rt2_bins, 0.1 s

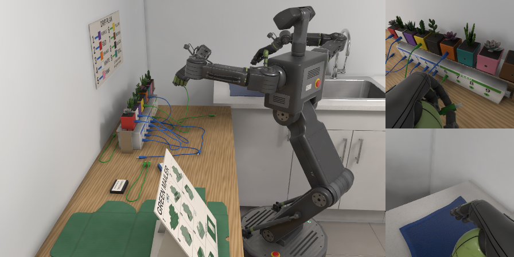R 430 -300 198, 11 41 -90, 96 -27 0, 96, tips 15 -12 123, 21 106 124, 4 106 125, -13 107 122, -28 104 102. L 567 250 165, 44 -6 -90, 3 -100 8, 2, tips 18 -34 106, 18 -57 108, 6 -45 63, -10 -43 56, -22 -41 51. Base. Camera -794 1563 764, 63 -66 -41, -72 -69 -1

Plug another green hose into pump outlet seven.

0 128 128 128 128 128 128 0 128 128 128 128 128 128 128 128 128 128 128 128 128 128 128 127 137 112 127 128 143 255 128 128 128 128 128 128 128 128 128 128 128 128 128 128 128 128 128 128
